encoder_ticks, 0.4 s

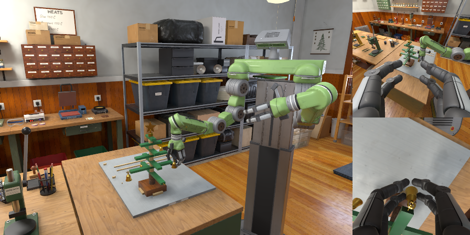R joints 20 1 57 51 54 -140 -58, 524 -358 134, 1 0 -100, -3 100 0, 3, tips 18 -11 144, 18 9 143, -18 19 146, -18 -19 146. L joints 14 45 56 19 133 -145 83, 633 99 516, 3 -92 -39, -100 -3 0, 38, tips 18 27 147, 18 -27 147, -18 -27 147, -18 27 147. Torso joints 819. Base. Camera 1558 428 749, -77 -59 -25, -61 80 0
2277,2065,2695,2631,2662,458,1386,3,18,-11,144,18,9,143,-18,19,146,-18,-19,146,2204,2558,2689,2268,3559,396,2992,38,18,27,147,18,-27,147,-18,-27,147,-18,27,147,819,0,0,2048

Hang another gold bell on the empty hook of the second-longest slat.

2283,2092,2673,2621,2651,472,1369,3,18,-11,144,18,9,142,-18,7,142,-18,-8,142,2204,2557,2690,2268,3560,396,2993,38,18,26,147,18,-27,147,-18,-27,147,-18,26,147,819,0,0,2048
